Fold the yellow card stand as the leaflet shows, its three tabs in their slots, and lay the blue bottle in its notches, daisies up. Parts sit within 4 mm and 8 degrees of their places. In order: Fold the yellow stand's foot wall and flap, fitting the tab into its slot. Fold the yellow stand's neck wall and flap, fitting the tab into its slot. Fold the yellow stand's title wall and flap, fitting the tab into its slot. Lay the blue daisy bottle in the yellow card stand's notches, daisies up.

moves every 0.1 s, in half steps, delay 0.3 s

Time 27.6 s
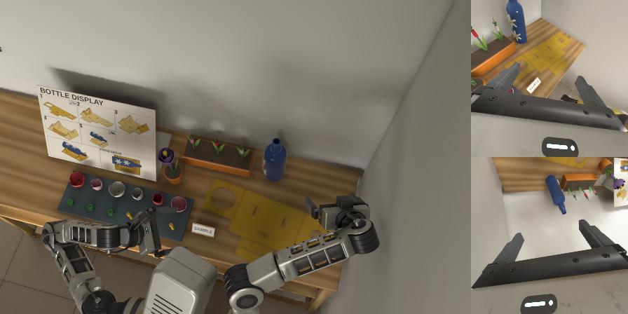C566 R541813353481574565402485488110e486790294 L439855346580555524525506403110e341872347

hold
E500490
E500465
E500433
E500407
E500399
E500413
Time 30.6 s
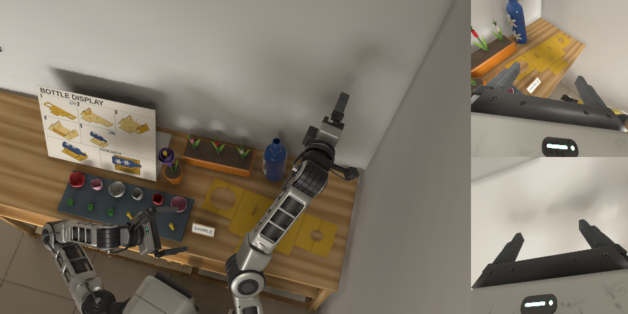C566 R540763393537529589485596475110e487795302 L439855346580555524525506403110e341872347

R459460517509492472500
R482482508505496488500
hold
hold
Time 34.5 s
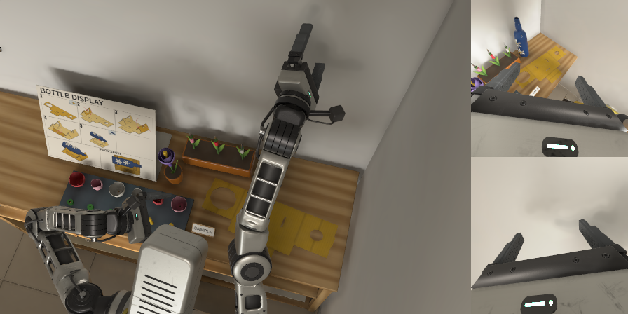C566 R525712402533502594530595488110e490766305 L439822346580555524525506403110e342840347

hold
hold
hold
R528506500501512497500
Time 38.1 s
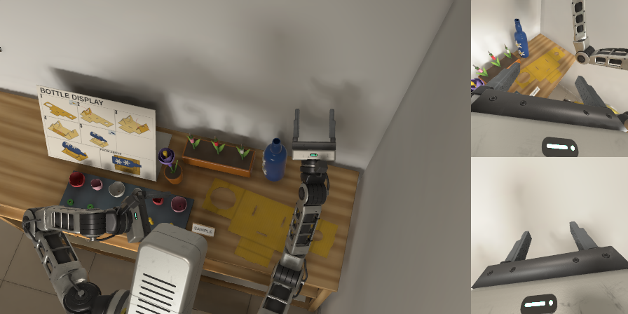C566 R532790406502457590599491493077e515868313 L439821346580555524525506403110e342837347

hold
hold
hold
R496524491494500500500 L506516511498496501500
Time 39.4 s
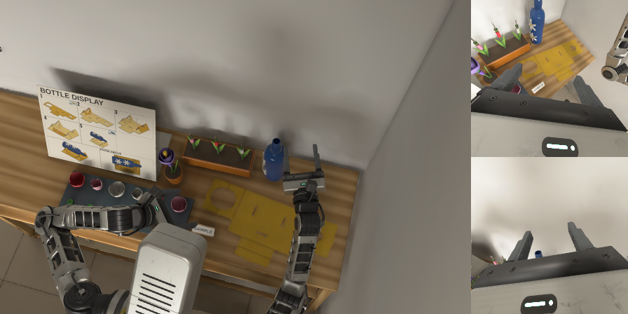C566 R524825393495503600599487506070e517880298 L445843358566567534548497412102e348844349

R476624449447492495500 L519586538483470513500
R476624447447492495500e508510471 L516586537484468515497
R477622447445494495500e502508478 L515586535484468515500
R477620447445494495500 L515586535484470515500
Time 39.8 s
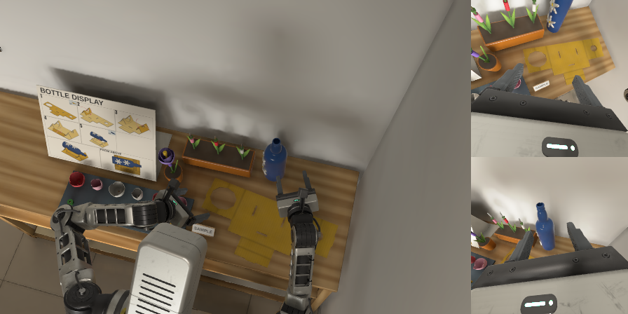C566 R519852382490542590598489516067e521884288 L449861368550578538567493426098e357851351

R477622447445492497500 L515588533484470515500
R478620448447492497497 L513588529484470515500
R480618452456494497500 L514588525487476511500
R481612456469496497500 L513584523492482507500
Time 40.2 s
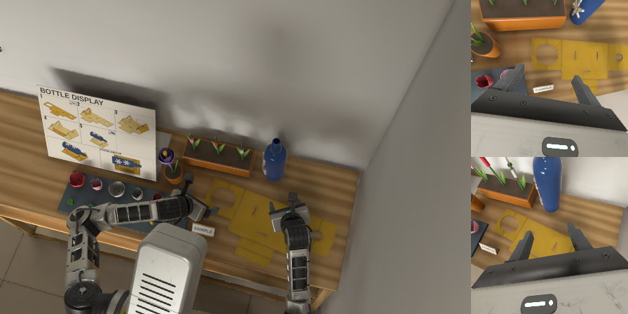C566 R514878371488574566597494524067e522886282 L453880375532587538583493445095e366857351

R485598465482498498500 L511574517495490504500
R489578476 L509560512
R493558488e483514466 L503544507
R498542494 L501530504
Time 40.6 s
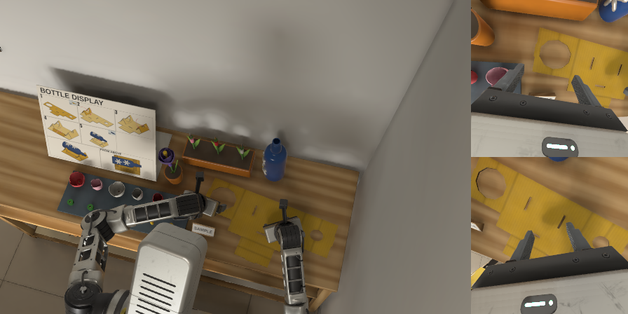C566 R510903361488590541596500529064e521888276 L456899381519592534592496460095e375862350

R499528498 L501516502
R499522498
R500518500
R500520500
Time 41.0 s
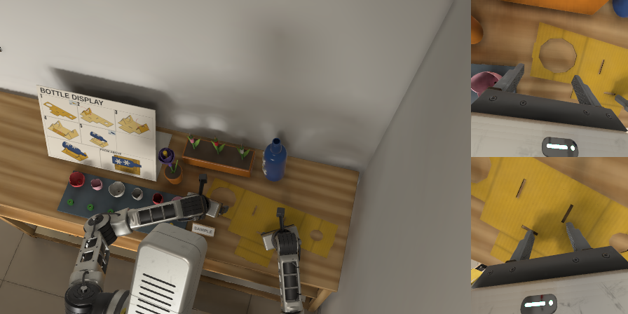C566 R509915358488591540596500529064e518891269 L456908382519592534592496461095e376865348

hold
R500522500
hold
hold
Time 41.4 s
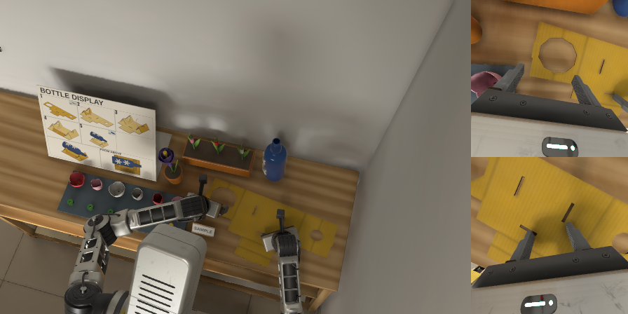C566 R509916358487590542596500529064e518891268 L457908382519592534592496460095e376865348

hold
hold
L501502504
hold
L503502503
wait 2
L501524502
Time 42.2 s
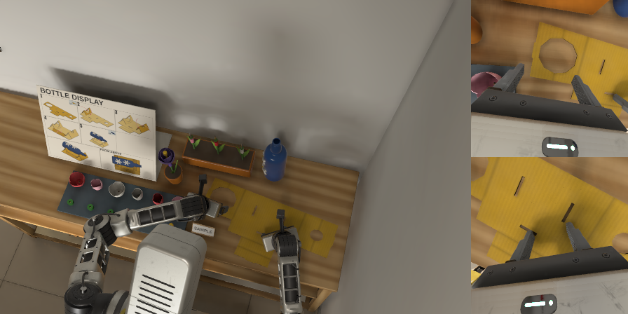C566 R509916358487590542596500529064e518891267 L456908382519592534592496460095e376866348

R499520498 L503546501
L504548500
L504534500
L509518496
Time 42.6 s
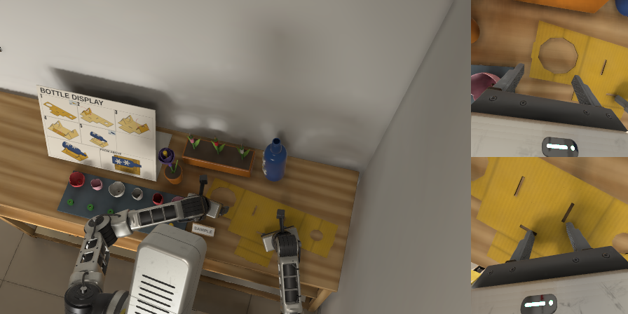C566 R509916358487590542596500529064e518891267 L457911382519592534592496460095e377866347

L517504494
L517494494
L511482496
L513470495
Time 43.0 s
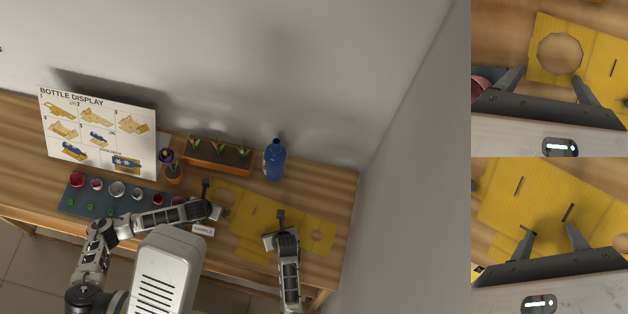C566 R509916358487590542596500529064e518891267 L458916382518592535592497461096e378868346

L517466494
L522466491
L528470489
L534474487
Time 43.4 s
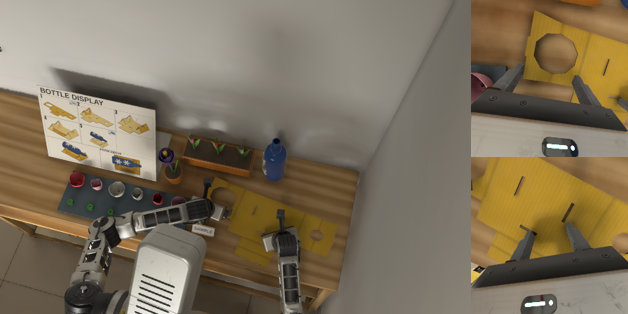C566 R509916358487590542596500529064e518891267 L459912381518592535592497461097e379868346

L539480485
L541498484
L540518482
L537536486
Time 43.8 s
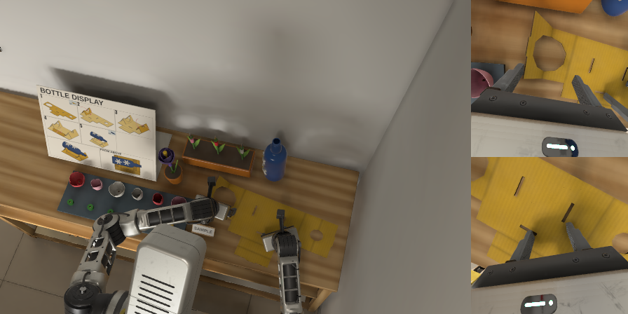C566 R509916358487590542596500529064e518891267 L464905379517592535592498461097e383865348

L527534492
L507536497
L494536502
L491532505
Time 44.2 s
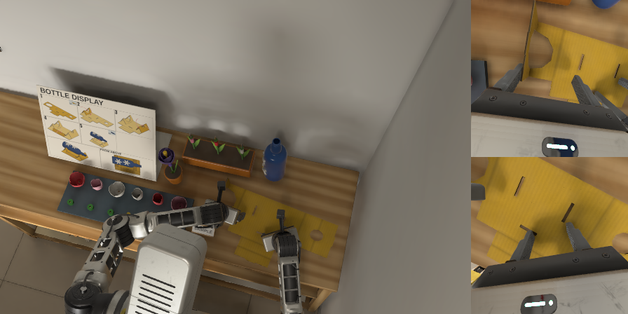C566 R509916358487590542596500529064e518891267 L471909376518592534592497461095e390866347

L499526503
L506516500
L514504497
L513492495
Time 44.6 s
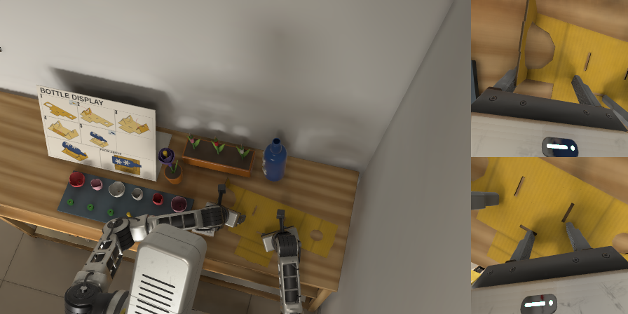C566 R509916358487590542596500529064e518891267 L471916376519592534592496460095e390869346

L509480496
L513468495
L517464494
L522464491
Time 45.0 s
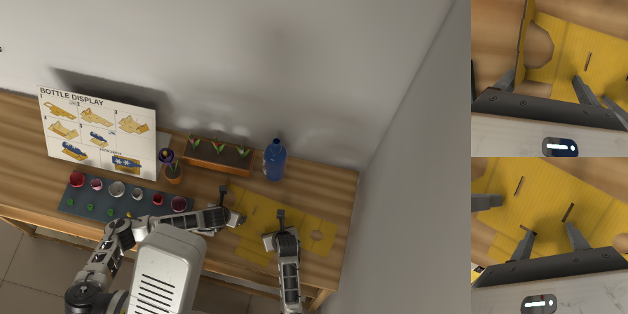C566 R509916358487590542596500529064e518891267 L472915376518592535592497461096e391869345

L528466489
L532470488
L536476486499502496500
L540488482498502494500
